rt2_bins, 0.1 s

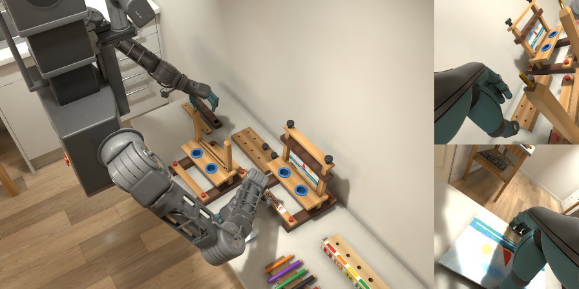R 328 -250 12, -3 0 -100, -100 1 3, 96, tips 15 -22 118, 21 115 119, 4 114 121, -12 115 117. L 471 146 240, 24 -10 -97, -73 63 -24, 40, tips 15 -19 124, 23 -74 126, 6 -74 125, -10 -41 66. Base. Camera -114 -946 1366, 34 59 -73, 85 -53 -3

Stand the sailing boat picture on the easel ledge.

0 128 128 128 128 128 128 0 128 129 128 128 127 129 128 127 129 128 126 129 128 128 128 128 128 128 156 128 128 128 128 128 128 128 128 128 128 128 128 128 128 128
